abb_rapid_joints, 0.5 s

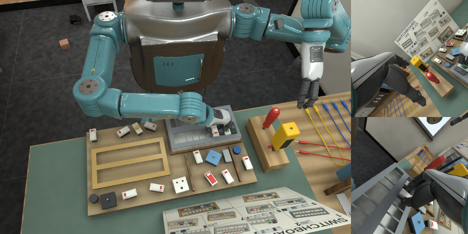R joints 105 12 -88 92 104 -57 -20, 441 99 86, 0 0 -100, -14 99 0, 18, tips 16 29 125, 21 63 125, 5 63 125. L joints 104 66 -40 123 87 -111 51, 431 309 279, 0 0 -100, -100 0 0, 96, tips 15 12 123, 21 -106 124, 4 -106 125. Torso joints 209. Camera 842 -79 854, -51 5 -86, 9 100 0
T_ROB_R: MoveAbsJ [104.5,11.6,-87.8,92.5,104.1,-57.2,-20.4], vmax, fine, tool0;
T_ROB_R: g_MoveTo 18.4;
T_ROB_R: Set_thumb [15.9,29.4,124.6];
T_ROB_R: Set_index [21.4,62.9,125.4];
T_ROB_R: Set_middle [4.7,62.7,125.3];
T_ROB_L: MoveAbsJ [104.2,65.6,-40.4,123.1,87.1,-111.4,50.9], vmax, fine, tool0;
T_ROB_L: g_MoveTo 96.0;
T_ROB_L: Set_thumb [15.2,12.0,123.1];
T_ROB_L: Set_index [21.2,-105.7,124.2];
T_ROB_L: Set_middle [4.1,-106.2,125.3];
Set_torso [208.6];

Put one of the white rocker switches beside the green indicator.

T_ROB_R: MoveAbsJ [104.4,11.6,-87.9,92.5,104.0,-57.2,-20.4], vmax, fine, tool0;
T_ROB_R: g_MoveTo 26.9;
T_ROB_R: Set_thumb [15.9,26.0,124.7];
T_ROB_R: Set_index [21.4,67.6,125.4];
T_ROB_R: Set_middle [4.7,67.5,125.2];
